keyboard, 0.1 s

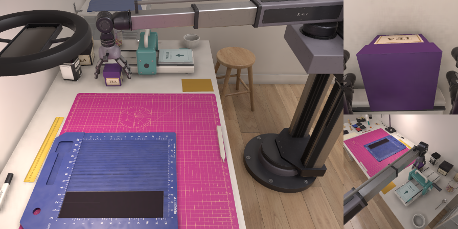R -268 710 1107, 0 100 1, -100 0 1, 126, tips 18 -74 147, 18 74 146, -18 74 147, -18 -74 147. Camera 754, 0 65 76, 100 0 0

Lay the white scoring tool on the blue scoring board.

> r10
